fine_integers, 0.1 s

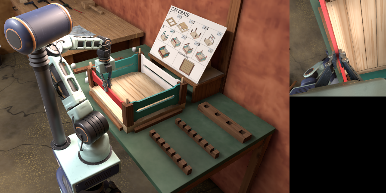R 289 386 155, 1 0 -100, 100 0 1, 10. Base. Camera -230 -784 1001, 45 68 -58, 83 -55 0
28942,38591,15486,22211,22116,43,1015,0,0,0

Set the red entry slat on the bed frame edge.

28802,38564,12049,22240,22126,11,0,-4,5,1
